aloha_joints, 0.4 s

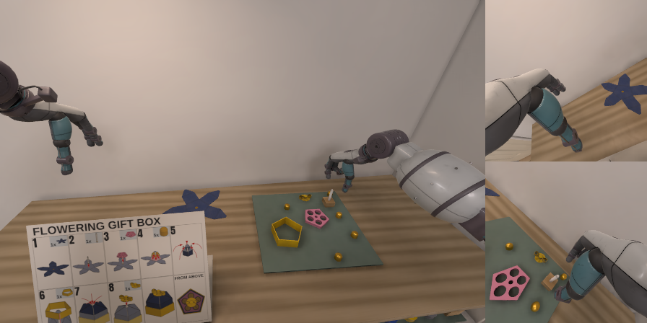R joints 62 56 -32 88 64 -66 1, 797 -459 961, -1 1 -100, 97 26 -1, 49, tips 21 8 153, 22 99 155, 8 55 93. L joints 73 53 -23 110 56 -98 30, 714 370 1197, 0 0 -100, -100 0 0, 119, tips 22 14 152, 30 -130 154, 6 -130 154. Torso joints 494. Base. Head -6 33. Camera 196 -10 1480, 83 -9 -55, -11 -99 0
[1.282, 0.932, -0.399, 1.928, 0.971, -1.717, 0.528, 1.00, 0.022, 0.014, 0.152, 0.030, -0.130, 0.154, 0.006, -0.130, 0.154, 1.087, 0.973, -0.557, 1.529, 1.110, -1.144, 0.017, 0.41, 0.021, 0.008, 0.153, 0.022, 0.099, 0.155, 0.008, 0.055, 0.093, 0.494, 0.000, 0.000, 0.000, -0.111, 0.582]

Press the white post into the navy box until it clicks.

[1.282, 0.932, -0.399, 1.927, 0.972, -1.717, 0.528, 1.00, 0.022, 0.014, 0.152, 0.030, -0.130, 0.154, 0.006, -0.130, 0.154, 1.071, 0.969, -0.558, 1.524, 1.097, -1.120, 0.015, 0.22, 0.021, 0.024, 0.153, 0.023, 0.085, 0.155, 0.009, 0.055, 0.093, 0.494, 0.000, 0.000, 0.000, -0.111, 0.582]
